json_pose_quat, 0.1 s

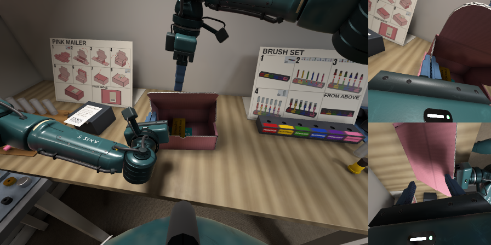R 516 13 1024, 0 17 -99, -100 0 0, 74. L 490 100 909, 98 4 -18, 6 -100 7, 2. Base. Head 0 42. Camera 113 -1 1219, 74 0 -67, -1 -100 0
{"right": {"position": [0.516, 0.013, 1.024], "rotation": [0.060, -0.705, 0.705, 0.060], "gripper": 0.074}, "left": {"position": [0.490, 0.100, 0.909], "rotation": [0.008, 0.766, 0.044, 0.641], "gripper": 0.002}, "base": [0.000, 0.000, 0.000], "head": [-0.006, 0.733]}

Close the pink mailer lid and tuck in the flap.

{"right": {"position": [0.515, 0.013, 1.021], "rotation": [0.059, -0.704, 0.705, 0.060]}, "left": {"position": [0.490, 0.100, 0.908], "rotation": [0.009, 0.769, 0.045, 0.638], "gripper": 0.000}}
